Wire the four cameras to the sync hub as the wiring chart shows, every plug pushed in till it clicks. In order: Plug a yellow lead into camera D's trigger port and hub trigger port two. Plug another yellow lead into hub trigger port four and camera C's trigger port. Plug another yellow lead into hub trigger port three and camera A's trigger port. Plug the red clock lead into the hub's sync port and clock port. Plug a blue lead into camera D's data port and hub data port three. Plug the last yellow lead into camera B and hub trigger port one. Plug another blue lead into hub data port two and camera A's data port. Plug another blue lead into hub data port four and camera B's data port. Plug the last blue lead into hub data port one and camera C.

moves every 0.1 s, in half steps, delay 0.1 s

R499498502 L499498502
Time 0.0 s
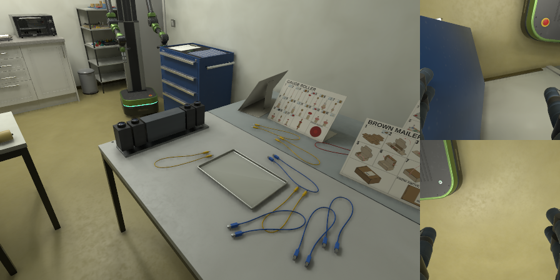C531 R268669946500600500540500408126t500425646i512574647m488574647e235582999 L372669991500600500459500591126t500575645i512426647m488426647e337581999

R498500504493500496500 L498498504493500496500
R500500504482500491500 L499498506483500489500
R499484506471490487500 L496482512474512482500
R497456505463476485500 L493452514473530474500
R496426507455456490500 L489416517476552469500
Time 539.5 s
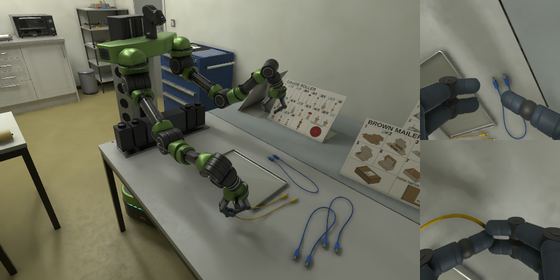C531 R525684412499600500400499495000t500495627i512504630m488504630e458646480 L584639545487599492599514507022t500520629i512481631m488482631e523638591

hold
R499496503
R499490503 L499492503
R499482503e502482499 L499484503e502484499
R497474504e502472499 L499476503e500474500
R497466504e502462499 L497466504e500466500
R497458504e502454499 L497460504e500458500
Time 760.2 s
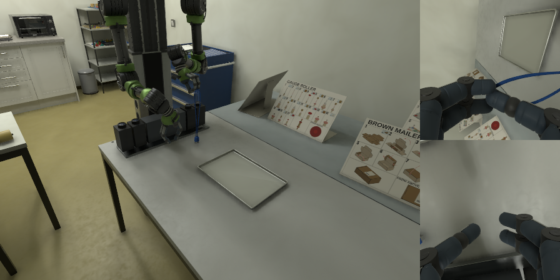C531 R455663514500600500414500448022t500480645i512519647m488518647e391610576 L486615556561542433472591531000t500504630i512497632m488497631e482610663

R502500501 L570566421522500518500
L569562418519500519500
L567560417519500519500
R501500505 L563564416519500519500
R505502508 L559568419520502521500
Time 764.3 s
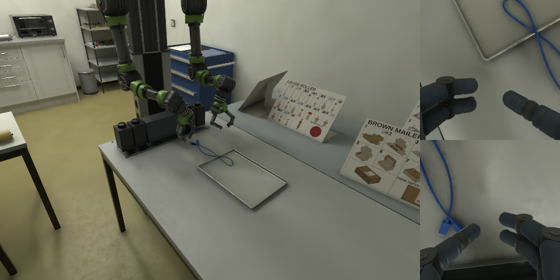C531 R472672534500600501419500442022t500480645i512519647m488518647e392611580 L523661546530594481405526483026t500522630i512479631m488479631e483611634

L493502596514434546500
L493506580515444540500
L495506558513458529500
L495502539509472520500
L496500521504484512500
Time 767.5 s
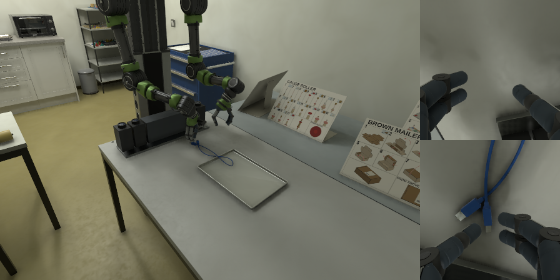C531 R479682551500600500458500409020t500481646i512518647m488518646e399610579 L522670574500600501406500467050t500534646i512467647m488467647e480611643

Lt500495500i500504500m500504500
Lt500495499i500504499m500504499
Lt500497500i500503500m500503500
Lt500496499m500503499
Lt500491497i500507498m500507498
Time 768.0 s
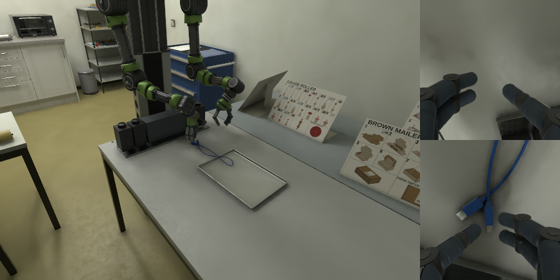C531 R479683551500600499459500409020t500481646i512518647m488518646e399609579 L522670574500600501406500467029t500523645i512477646m488477646e480611643

R497506501500502500500 Lt500498500i500503500m500503500
R497514501500506500500 Lt500496499i500503499m500503500
R497528501 Lt500504502i500498501m500498501
R501536498500506500500 Lt500499500i500501500m500501500
R503538499 Lt500502501i500499501m500499501
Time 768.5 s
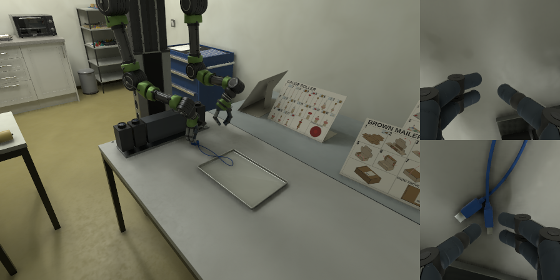C531 R479685551500600500456500410020t500481646i512518647m488518646e399609579 L522670574500600501406500467019t500518644i512482646m488481646e480611643

R503530499501502498500 Lt500498500i500501500m500502500
R500520500 Lt500501501i500499501m500500501
hold
R497502501500500500500
R497502501 Lt500501500
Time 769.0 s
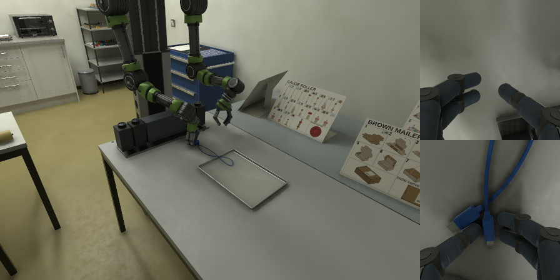C531 R480691551500600500455500411019t500481646i512518647m488518646e401609577 L522670574500600501406500467021t500519645i512481647m488481647e480611643

hold
Rt500502500i500498500m500499501 Li500501500
Rt500505500i500494500m500496501
R497504501
R497506501499500502500t500506500i500494500m500494500
Rt500506500i500494500m500494500
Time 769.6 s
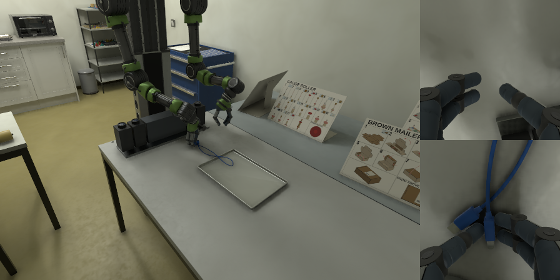C531 R480691551500600500455500411012t500485646i512513647m488515647e401609577 L522670574500600501406500467022t500520645i512481647m488481647e480611643

Rt500501500i500499500m500494500
Rt500504498i500496498m500496498
Rt500511495i500491496m500492496
R496506502t500517492i500487494m500488494
Rt500518492i500487495
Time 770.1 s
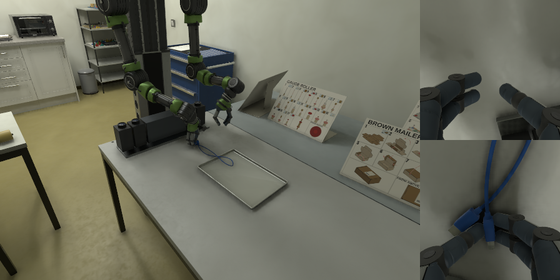C531 R480691551500600500455500411008t500487645i512511647m488512647e402609577 L522670574500600501406500467022t500520645i512481647m488481647e480611643

Ri500487495m500488495
R491500499t500516493
R483494497500502500500
R468486483500504500500
R458480465500508500500
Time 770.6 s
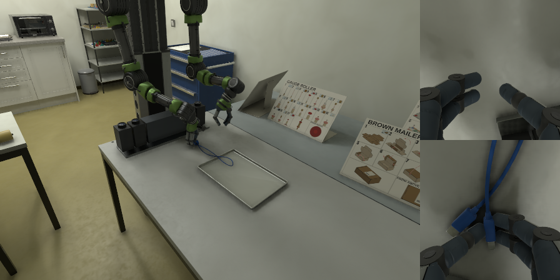C531 R479691550500600500454500411006t500488645i512511646m488511646e401609577 L522670574500600501406500467022t500520645i512481647m488481647e480611643

R444480445500510500500
R434486432500512500500
R429494428500514500500
R431500432500514500500
R438506444500512500500
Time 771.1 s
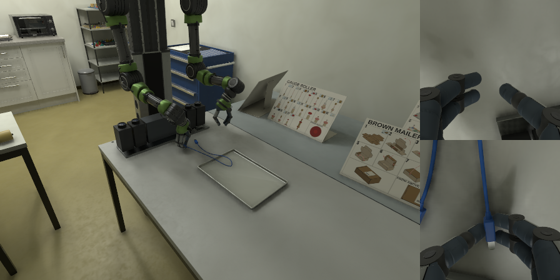C531 R466688537500600501447501415006t500488645i512511647m488511646e394610578 L522670574500600501406500467022t500520645i512481647m488481647e480611643

R448514454499508502500
R461516467499506502500
R474516477497504501500t500514494i500488495m500489496
R484512488t500507497i500494498m500495498
Rt500499500i500501500m500501500
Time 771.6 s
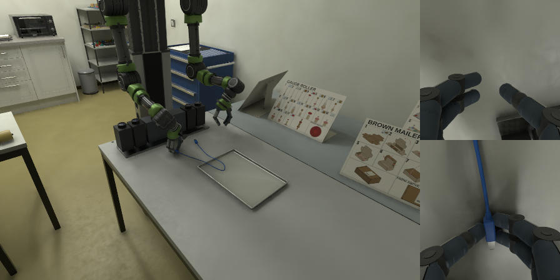C531 R457691529500600500442500418007t500488645i512511647m488512646e392610577 L522670574500600501406500467022t500520645i512481647m488481647e480611643

R497502498500502500500t500498500i500502500m500502500
Rt500498500i500504500m500503500
R499502502t500497500i500504500m500504500
Rt500494500i500507500m500506500
Rt500493501i500507501m500507501
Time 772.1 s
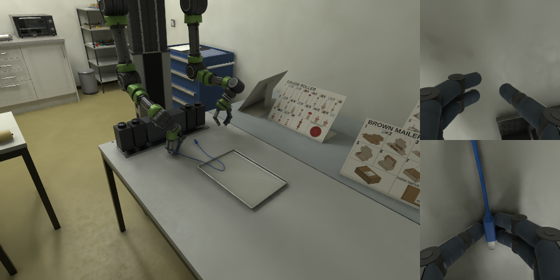C531 R456691528500600500441500419012t500485645i512514646m488514646e392610577 L522670574500600501406500467022t500520645i512481647m488481647e480611643

Rt500493501i500507501m500507501
Rt500495501i500506501
Rt500496501m500504501
Rt500499500i500501500m500501500
Rt500505499i500496499m500496499
R500490500t500510497i500491498m500492498
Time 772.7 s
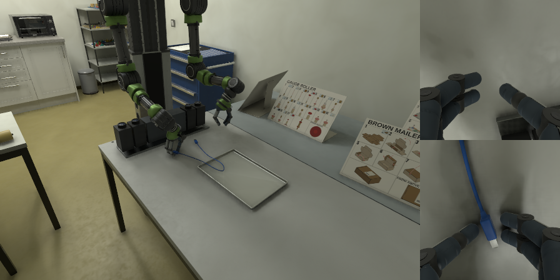C531 R456691528500600500441500419025t500478645i512521646m488520646e392610577 L522670574500600501406500467022t500520645i512481647m488481647e480611643

R504474498t500515494i500487496m500488496
R507460497t500498501i500502501m500502501
R507454497t500493503
R505464499t500491504i500507503m500507503
Rt500496502i500503501m500503501
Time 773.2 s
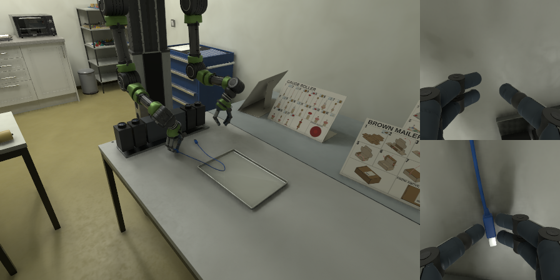C531 R457686528500600500441500419016t500483644i512516646m488516646e392610577 L522670574500600501406500467022t500520645i512481647m488481647e480611643

Rt500499500
hold
hold
R498504499507494497500t500502500i500498500m500498500
R500510496514486492500t500503499i500497499m500497499
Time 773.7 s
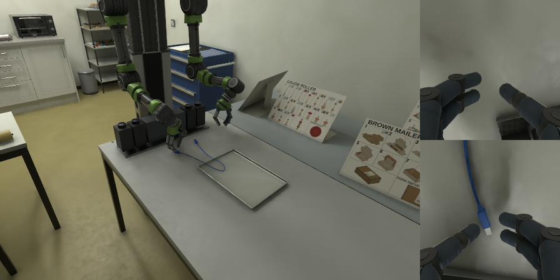C531 R457683527500600500441500419022t500480645i512519647m488519647e392610577 L522670574500600501406500467022t500520645i512481647m488481647e480611643

R501514494519482488500t500508497i500493498m500493498
R501514494522482487500t500502499i500498499m500498499
R502514497521482489500t500506498i500495498m500495498
R503514495521482489500t500499501i500500501m500500501
R502516497521482489500t500504499i500496499m500496499
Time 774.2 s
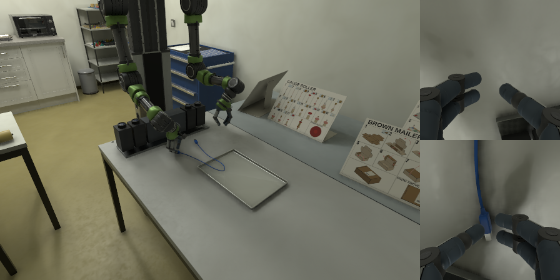C531 R458687526507599515453517413011t500486643i512514645m488514645e396609570 L522670574500600501406500467022t500520645i512481647m488481647e480611643

R500514496521482489500t500496502i500503501m500503501
R499512497514488492500t500497502m500502501
R500510500i500503501
R501508505
R501504510
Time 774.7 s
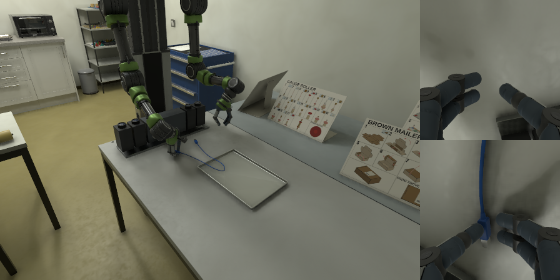C531 R459689526511596527463529412014t500484645i512515646m488515646e402605560 L522670574500600501406500467022t500520645i512481647m488481647e480611643

R503504514
R503504514
R503506514
R504506512
R503506511497500501500
